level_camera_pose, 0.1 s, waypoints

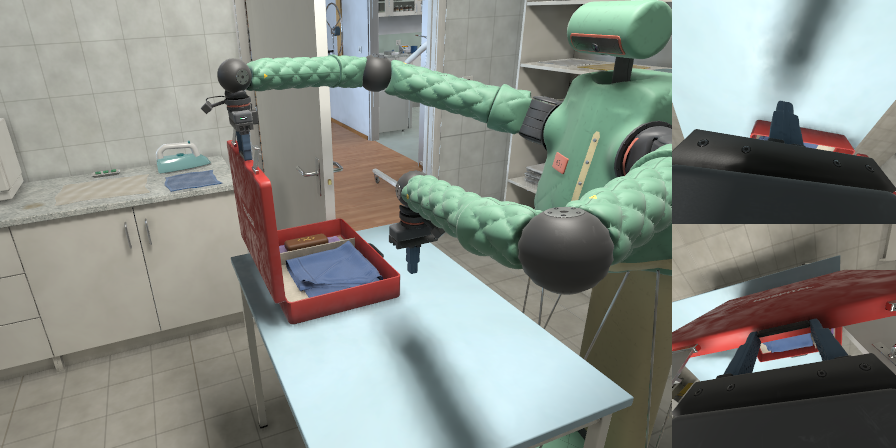R -272 365 1333, 1 100 1, -35 0 94, 70. L 165 605 1065, 0 100 0, -93 0 -36, 0. Base. Camera 808, -2 41 91, 100 4 0
R432591583501600501465500594070 L541651516500600500407500464000 B500500500

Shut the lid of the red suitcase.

R440592587500600500464500593060 L541651516500600501407500464000
